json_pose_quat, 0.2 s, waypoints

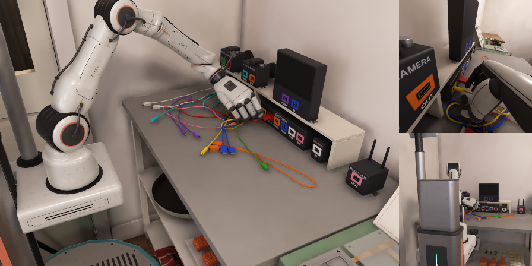R 743 33 888, 49 -11 -86, 0 -99 13, 11, tips 24 44 155, 25 90 156, 9 61 105, -14 57 94, -30 56 84. Base. Camera 55 -946 1504, 36 78 -51, 91 -42 -1
{"arm": {"position": [0.743, 0.033, 0.888], "rotation": [0.062, 0.965, 0.016, 0.255], "gripper": 0.011, "thumb": [0.024, 0.044, 0.155], "index": [0.025, 0.090, 0.156], "middle": [0.009, 0.061, 0.105], "ring": [-0.014, 0.057, 0.094], "little": [-0.030, 0.056, 0.084]}, "base": [0.000, 0.000, 0.000]}

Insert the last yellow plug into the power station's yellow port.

{"arm": {"position": [0.734, 0.033, 0.903], "rotation": [0.057, 0.964, 0.037, 0.256], "gripper": 0.010, "index": [0.025, 0.089, 0.156]}}
